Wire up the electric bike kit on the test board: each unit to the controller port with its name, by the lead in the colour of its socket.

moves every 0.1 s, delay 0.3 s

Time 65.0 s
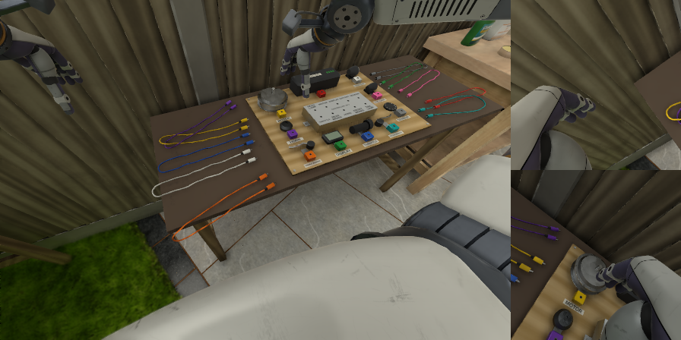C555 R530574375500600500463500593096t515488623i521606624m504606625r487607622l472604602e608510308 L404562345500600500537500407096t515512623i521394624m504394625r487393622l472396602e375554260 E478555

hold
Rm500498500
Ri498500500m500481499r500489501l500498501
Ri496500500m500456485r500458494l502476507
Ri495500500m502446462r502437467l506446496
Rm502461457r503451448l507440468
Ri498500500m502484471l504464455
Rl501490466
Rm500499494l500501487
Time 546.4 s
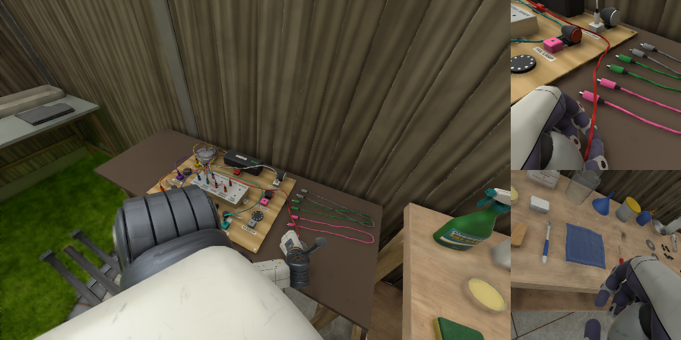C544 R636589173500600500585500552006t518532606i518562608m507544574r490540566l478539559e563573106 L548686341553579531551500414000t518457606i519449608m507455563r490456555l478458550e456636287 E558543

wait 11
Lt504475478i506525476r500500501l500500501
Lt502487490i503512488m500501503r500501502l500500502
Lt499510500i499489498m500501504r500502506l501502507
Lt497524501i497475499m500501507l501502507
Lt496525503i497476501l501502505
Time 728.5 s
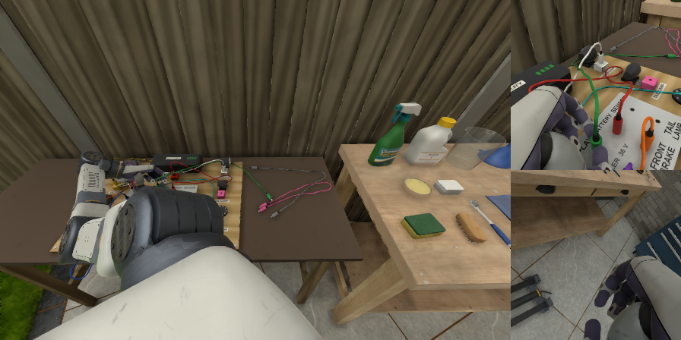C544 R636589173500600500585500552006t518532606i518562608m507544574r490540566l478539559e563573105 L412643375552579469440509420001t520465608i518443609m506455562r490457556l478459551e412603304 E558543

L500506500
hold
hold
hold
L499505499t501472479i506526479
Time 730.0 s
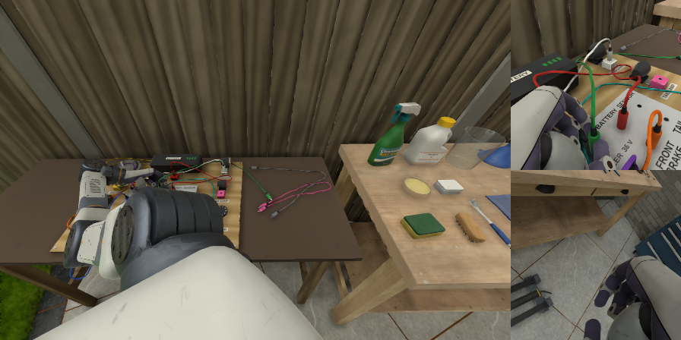C544 R636589173500600500585500552006t518532606i518562608m507544574r490540566l478539559e563573106 L411647376557578476449511415000t524461606i518441608m506455562r490457556l478459551e413606302 E558543

hold
hold
L499504498499501500500
L499502499499503500500
L499501499500507501500
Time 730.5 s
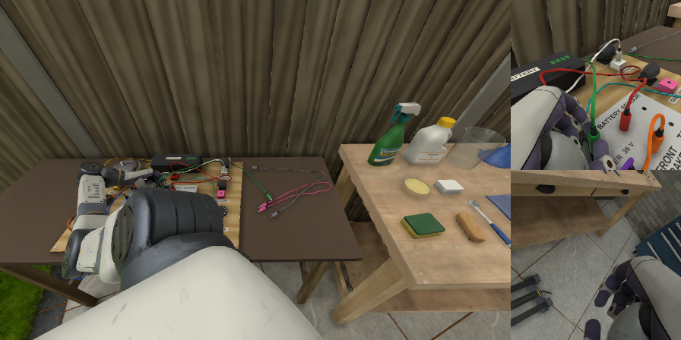C544 R636589173500600500585500552006t518532606i518562608m507544574r490540566l478539559e563573106 L411647376559578479454511412000t524461605i518441608m506455562r490457556l478459551e413608299 E558543

L500500499500509501500
L500500499500507501500
L499501498
hold
hold
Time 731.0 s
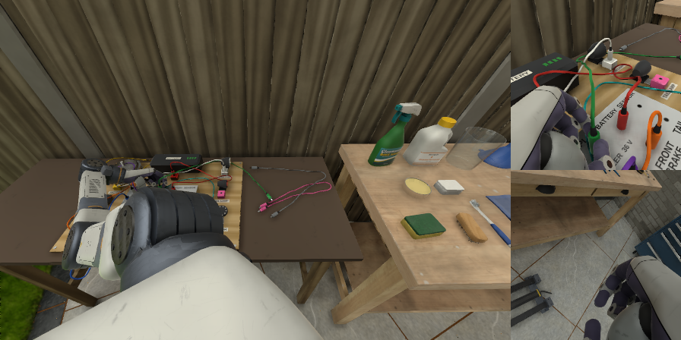C544 R636589173500600500585500552006t518532606i518562608m507544574r490540566l478539559e563573106 L412646375556579473446510417000t524461606i518441608m506455562r490457556l478459551e413606302 E558543

L499502499500502502500t498478483i506527481
L499502499501504504500t497481486i505524485m500499499r499499499l500499499
L499501499503506508500t496485490i504521489
L499501499506508511500t495489493i503517492
L500502499508509512500t495492495i503514494
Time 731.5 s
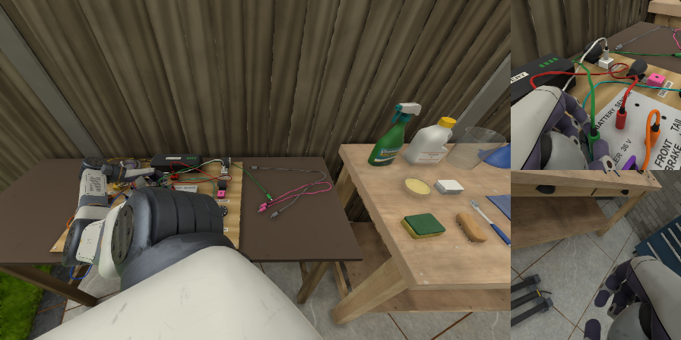C544 R636589173500600500585500552006t518532606i518562608m507544574r490540566l478539559e563573106 L411646375554580472443510418000t524461606i518441608m506455562r490457556l478459551e412605303 E558543

L500502499509509512500t495492495i502512494
L500502499509509512500t496492495i500511495m500500501e495499487
L500502500509508512500i499509495
L499503501506505508500t497492496i500509496l501500501
L499503501503502503500
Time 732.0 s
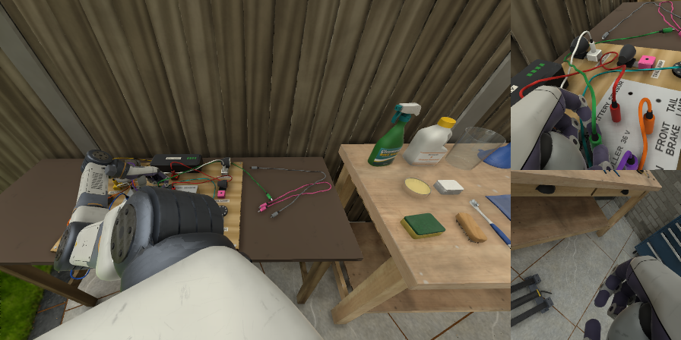C544 R636589173500600500585500552006t518532606i518562608m507544574r490540566l478539559e563573106 L411646375535591476431508428002t521465607i521443609m506454562r489457555l478458550e411604301 E558543

Lt498492497i501508496
Lm500501500
Lt499493497
hold
L500502499501501501500t500487493i503513493m500500502r500501502l500501501
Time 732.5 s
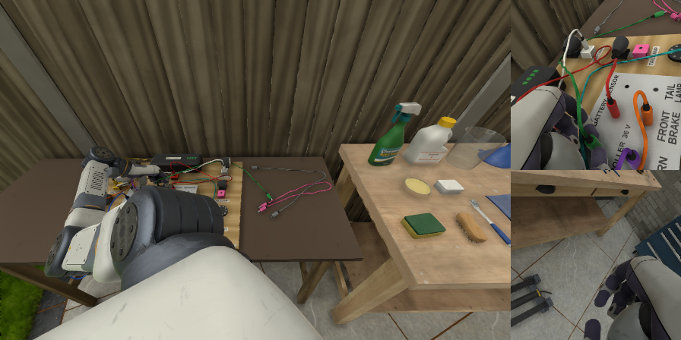C544 R636589173500600500585500552006t518532606i518562608m507544574r490540566l478539559e563573106 L411646376525595481426506433002t519466607i518443609m506454562r489457555l478458551e410604297 E558543

L500503499502501502500t501480488i504519487
L500503499503501503500t502475484i505523483m500500501
L500504499503501503500r500500499
L500505499502499502500i505523483m500500499l501500499
L500506499501496500500r500499499
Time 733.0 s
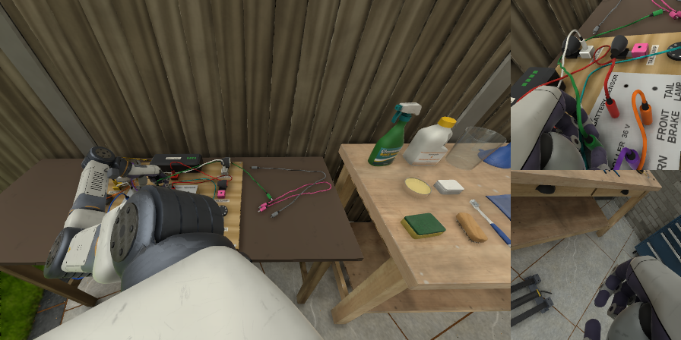C544 R636589173500600500585500552006t518532606i518562608m507544574r490540566l478539559e563573106 L411646375523596482425506434002t519466607i518443609m506455564r490458557l478458552e410604297 E558543

L499507499501492499500
L499507499501489500500
L499507499500490500500
L500506500499494500500
hold
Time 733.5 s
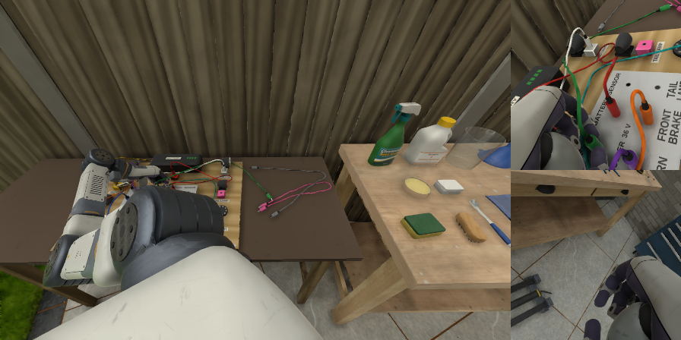C544 R636589173500600500585500552006t518532606i518562608m507544574r490540566l478539559e563573106 L411647376523597487429507429002t519466607i519443609m506455563r490457556l478459551e410606294 E558543

hold
L500505500500504500500t503472480i506526479
L500505500500508500500t504470478i507528477
L500505500500511500500t504470477i507528476
L500505500499511500500m500500499
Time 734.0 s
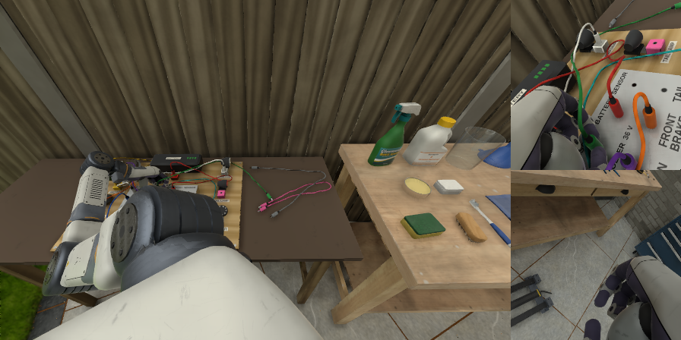C544 R636589173500600500585500552006t518532606i518562608m507544574r490540566l478539559e563573106 L411647376523597489435507425002t519466607i519443609m506455563r490457556l478459551e411607291 E558543

L500507500
L500508500500502499500
L500509499500496499500
L499510499500491499500
L499510499500488500500
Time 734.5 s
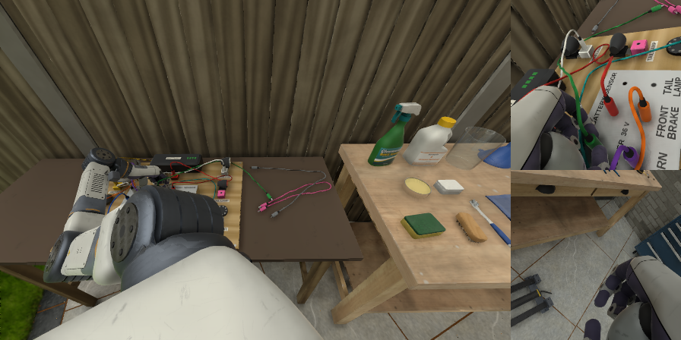C544 R636589173500600500585500552006t518532606i518562608m507544574r490540566l478539559e563573106 L411647376521597486424507435001t520465607i518442609m506455562r490457556l478459551e410605295 E558543

L500510499500488500500
L500509499499492500500
hold
L500509500
hold
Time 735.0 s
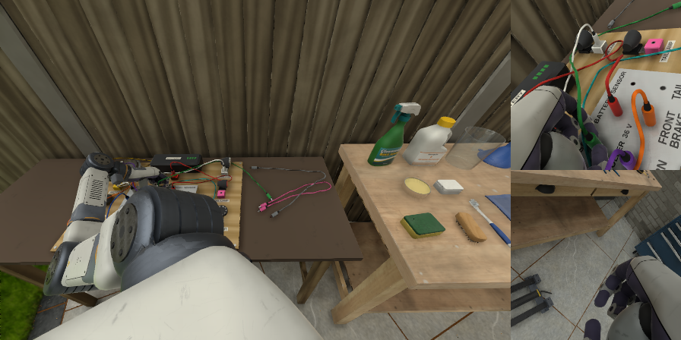C544 R636589173500600500585500552006t518532606i518562608m507544574r490540566l478539559e563573106 L410647376524597490435509425001t521464606i518441608m506455562r490457556l478459551e411608291 E558543

hold
L500508500500504500500
L501507500500509500500
L501507500499513500500
L500508500499514499500
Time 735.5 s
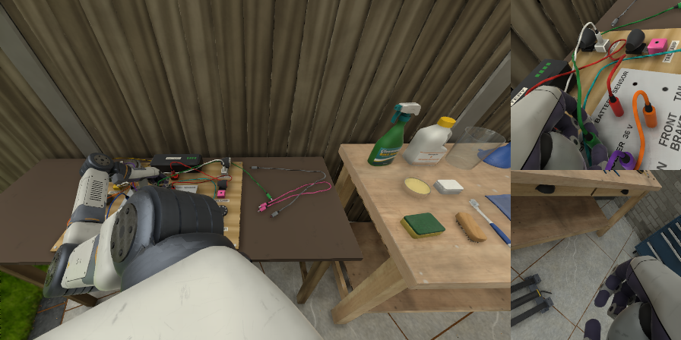C544 R636589173500600500585500552006t518532606i518562608m507544574r490540566l478539559e563573106 L410647376524597490436508424001t521464606i518441608m506455562r490457556l478459551e411608290 E558543

L500509500500509499500
L500510500500502499500
L500511499500495499500
L499511499500489499500
L496508498500486500500t498483487i507527478
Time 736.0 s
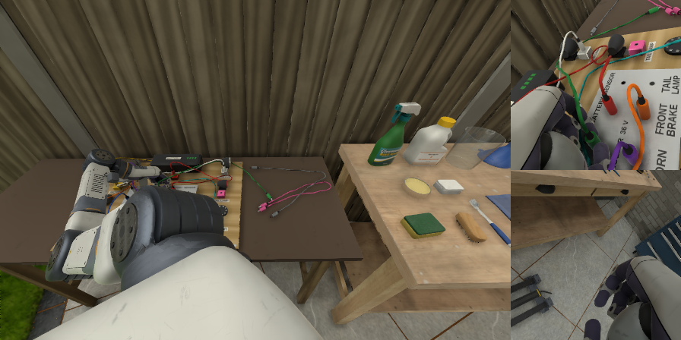C544 R636589173500600500585500552006t518532606i518562608m507544574r490540566l478539559e563573106 L411648376523596486423509437000t523464606i518442608m506455562r490457556l478459551e410605296 E558543

L494507496499485500500t496489494i506526479
L492506494499490500500t496493500i506524480
L492507495t497492498i506524478
Lt497490496i506524476
hold
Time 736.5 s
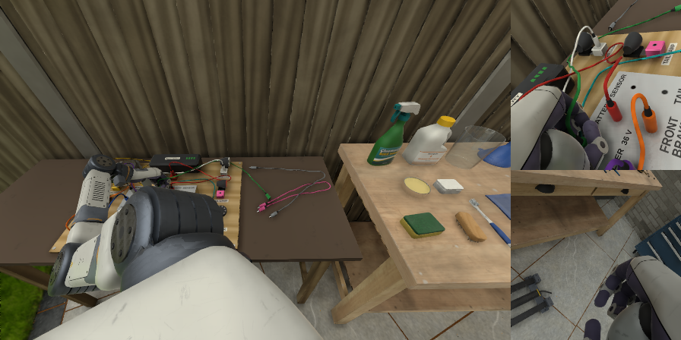C544 R636589173499600500585501552006t518532606i518562608m507544574r490540566l478539559e562573106 L412649376526596492436511424000t526443594i520451606m506454559r490457556l478459551e411609291 E558543

Lt497490495
hold
L495506499499499500500t496493497i506521479r500500499
L499501499498499499500t495496500i505519484m500500502r500499499l500499499
L501498499t494499502i504516487m500500501r500499498
L502496499t494503504i503512490
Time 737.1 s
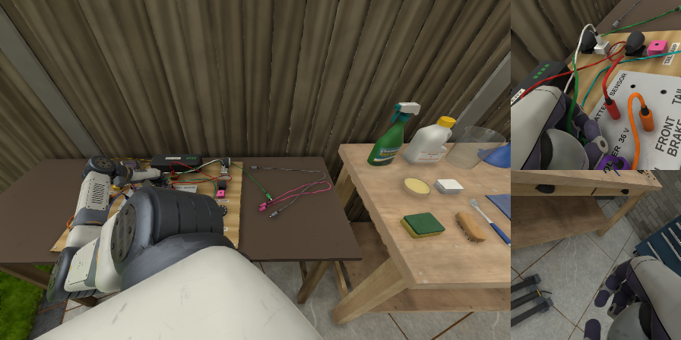C544 R636589173500600500585500552006t518532606i518562608m507544574r490540566l478539559e562573106 L412648376526596492437510423000t526441595i520452607m506454560r490457556l478459551e412609289 E558543

L502496498t493506506i502509492
Lt493507507i502508494m500500501r500500501
Li502507494
L500499500t492509509i501504496
Lm500501502r500501501l501501501
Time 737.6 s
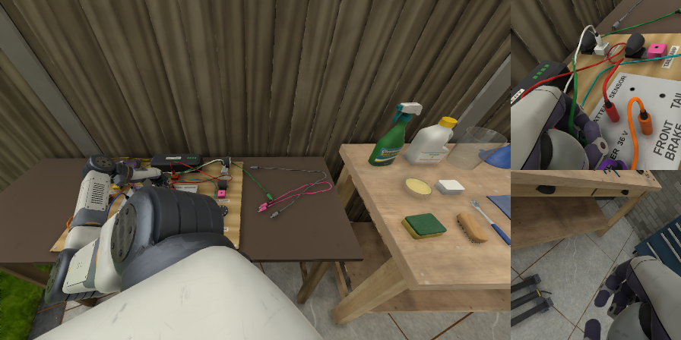C544 R636589173500600500585500552006t518532606i518562608m507544574r490540566l478539559e563573105 L413647374527596490438510422000t526443596i520452608m506454561r490456554l478458550e413609288 E558543

L500498500t492510509m500501503l501501502
L500492500i501504496r500501502
L501487499m500500503l500501502
L500489499r500501502
Lm500500502l500501502
